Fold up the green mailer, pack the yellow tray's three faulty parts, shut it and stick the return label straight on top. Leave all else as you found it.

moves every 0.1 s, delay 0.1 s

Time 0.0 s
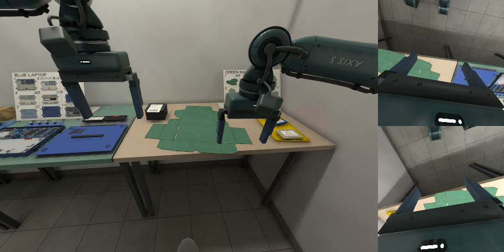C533 R533561319500600500400500498110e601518289 L454540315500600500400500499110e395497271

hold
B502498501
B509493503
B517487505
B526480508
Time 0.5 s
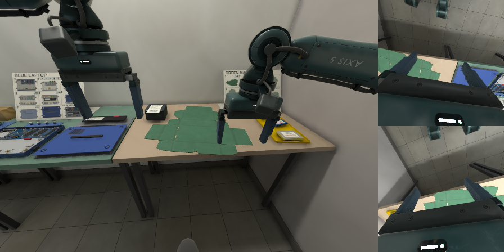C533 R533561319500600500400500498110e601518288 L454539316500600500400500499110e395497270

B533474510
B539470512
B543467513
B545466514
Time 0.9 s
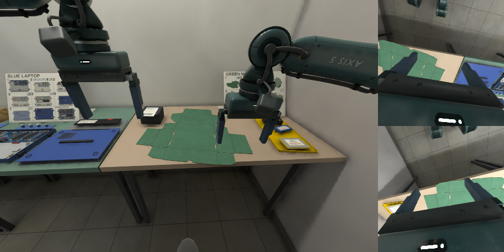C533 R533561319500600500400500498110e600518286 L454540315500600500400500499110e393497269

B545465514
B543467513
B540469512
B535473511
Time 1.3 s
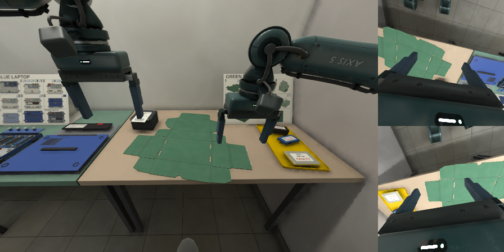C533 R533561319500600500400500498110e600518286 L454540315500600500400500499110e393497269

B528478509
B521484507
B512491504
hold
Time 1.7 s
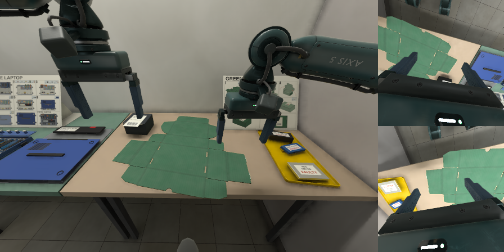C533 R533561319500600500400500498110e601518288 L454540315500600500400500499110e394497270

hold
hold
hold
hold
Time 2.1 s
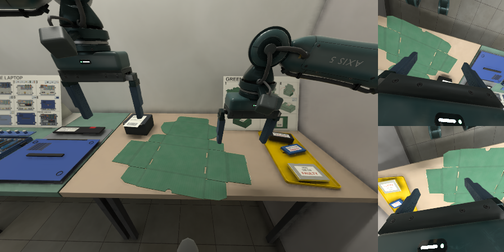C533 R533561319500600500400500498110e601518289 L454540315500600500400500499110e395497271

hold
R499510502500503500500 L507515513500503500500
R498520505500505500500 L514530525500505500500
R498525507500506500500 L517539532500506500500
R499524506500506500500 L516538531500506500500e517510526
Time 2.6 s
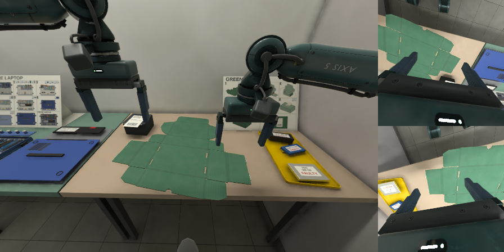C533 R533565320500600500400500502110e601519290 L456546321500600500400500502110e397499276

R498524505500506500500 L517537530500506500500e519511525
R498524506500507500500 L517537531500506500500e520513525
R498524507500507500500 L517538532501506500500e521516526
R498523506500506501500 L517537531501506499500e521517524
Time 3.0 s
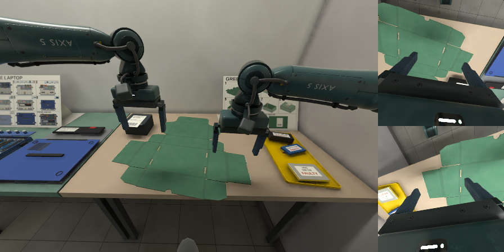C533 R532575323501600500401501511110e601523292 L463562334500600499401500511110e405504287

R499524506500506500500 L517537530501507499500
R499524506500506500500 L516537531501507500500
R497524506500506500500 L517536531500506500500
R498524506500506500500 L517536531500506500500
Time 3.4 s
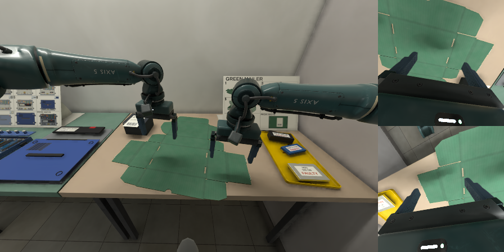C533 R532585325500600500402500520110e600527294 L470577347500600500402500521110e415512297

R498523506500506500500 L517537531501506500500
R499522506500506500500e497506504 L516535529501506500500
R499514503 L510521518
R499505501 L504507507
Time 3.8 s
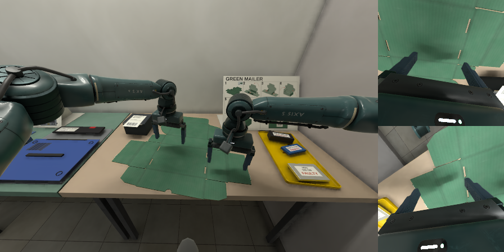C533 R531595328500600499404501529110e598531296 L477593359500600499404500529110e427524305

R499500499501500500500
R500499500
hold
hold
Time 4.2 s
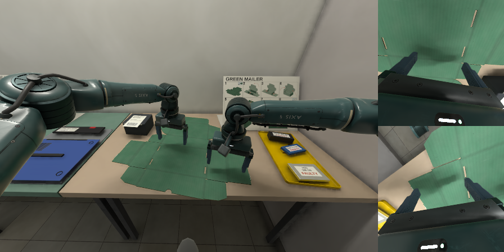C533 R531596328500600500405500530110e598531297 L478595361500600500405500530110e429526306

hold
R500507500 L499511501
R500515500 L499522501
R500520499 L499525501
R500519499 L500520501
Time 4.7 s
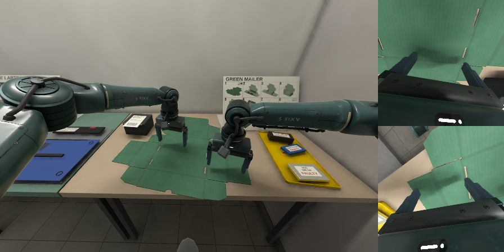C533 R531599328500600500405500530110e598533297 L478599361500600500405500530110e429528307

R501518500 L500517500
R501517501 L500516499e502504501
R503511503500496501500 L499510495500496500500
R506510505499492500500 L498509489499492500500
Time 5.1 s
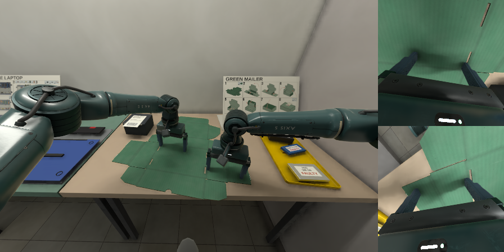C533 R531606328500600501405500530110e598536298 L478606362500600501405500530110e429531308

R509510508500490500500 L498510485499490500500
R511510508500489500500 L499510483498489500500
R511510509500489500500 L499510483498489500500
R511510509500489500500 L499510483498490500500
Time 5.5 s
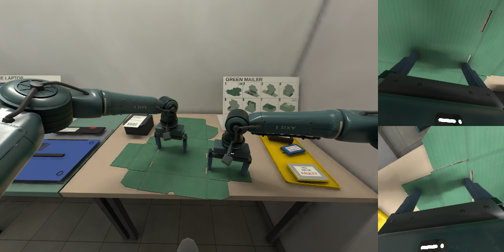C532 R533606330500600500402500518109e599537298 L477605358500600502402500518110e426528307

R511510509500489500500 L498510483498490500500
R511510508500490500500 L498510483497490500500
R508510506500493500500 L499510488497493500500
L499510493
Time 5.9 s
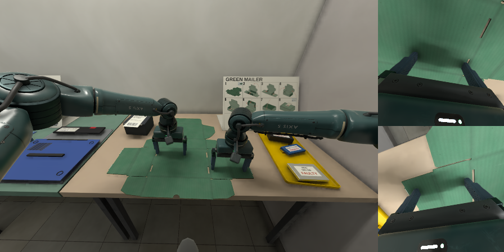C533 R536606332500600500400500504110e601537297 L477605352500600502400500504110e423526306

hold
hold
R510500500500499501500 L500513498
R516491498500499502500 L500516500
